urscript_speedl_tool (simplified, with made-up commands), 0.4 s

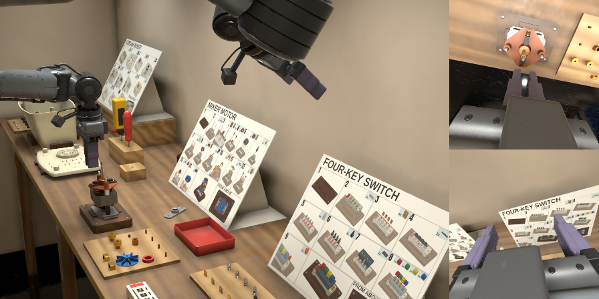R 153 243 1173, 66 65 37, 42 9 -90, 94. L -361 539 1559, -1 100 3, 47 3 -88, 13. Base. Camera 720, 0 31 95, 100 0 0

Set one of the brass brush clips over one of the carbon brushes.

right: speedl(in_tool([0.000, 0.000, 0.000, 0.00, 0.00, 0.00]), a=5)
right: rq_move(0)
left: speedl(in_tool([-0.027, 0.166, 0.054, -0.02, 0.00, 0.02]), a=5)
left: rq_move(177)
set_base([0.000, 0.000, 0.000])
